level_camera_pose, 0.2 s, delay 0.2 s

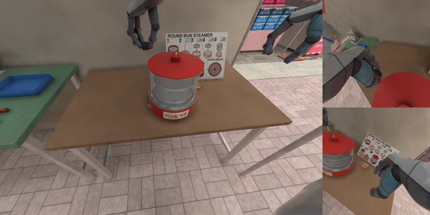R 422 172 430, -16 98 -6, -30 0 95, 54, tips 21 21 153, 34 95 155, 9 96 154. L -63 163 511, 0 100 0, 92 0 -40, 21, tips 22 -36 153, 34 -77 154, 8 -78 155. Base. Camera 489, 0 73 69, 100 0 0
R605543358484598494470500595054t500500500i500500500m500500500 L484541378500600500592500460021t500500500i500500500m500500500 B500500500

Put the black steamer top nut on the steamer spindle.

R605543358483598495470500596055i500501500m500501500 L505537374500600500599500489006t503473491i498514495m500514495
